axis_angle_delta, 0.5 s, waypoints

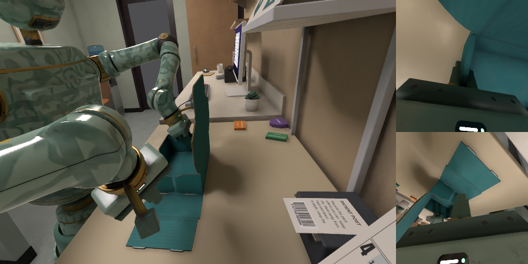R 449 -252 95, 3 52 -85, -64 -65 -41, 0. L 483 80 19, 47 0 -88, -3 -100 -2, 9. Base. Camera 590 -533 364, -13 90 -42, 99 11 -9

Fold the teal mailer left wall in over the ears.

right position: 1.6 -5.4 -2.7; rotation: -0.62 -0.18 0.76 39.1
left position: 0.2 0.2 -0.5; rotation: 0.72 -0.67 0.16 2.2; gripper: 0.0
base: 0.0 0.0 0.0
